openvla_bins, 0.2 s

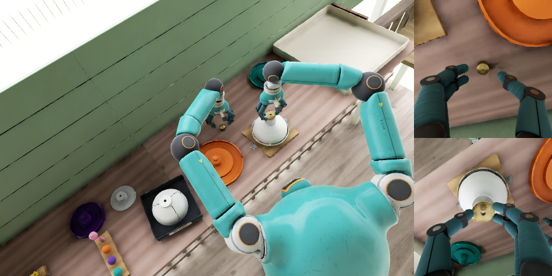R 260 -98 1118, 15 53 83, -96 29 -1, 33, tips 0 -25 145, 12 25 147, -12 24 146. L 66 -69 1259, 16 54 83, -93 35 -5, 52, tips 0 35 145, 12 -34 146, -12 -34 146. Base. Camera 2051, -16 -54 -83

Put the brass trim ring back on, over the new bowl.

129 129 130 128 128 128 36 128 128 128 128 128 128 128 128 128 129 131 131 128 128 128 106 128 128 128 128 128 128 128 128 128 128 128 128
